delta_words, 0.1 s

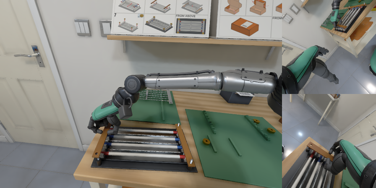R -119 331 295, -3 100 0, -100 -3 4, 8, tips 18 31 106, 18 62 108, 7 45 63, -10 42 56, -22 42 51. L -403 191 49, -1 100 0, -42 -1 -91, 96, tips 15 12 123, 21 -106 124, 4 -106 125, -13 -107 122, -28 -104 102. Base. Head -6 14. Camera 1202, 1 49 87, 100 -3 0

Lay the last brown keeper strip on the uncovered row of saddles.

R up 3 away 1 tipnear 1 ccw 1 tipleft 1 close 8t500503498i501494497m500499500r500500500l501499501 L right 0 B500500500
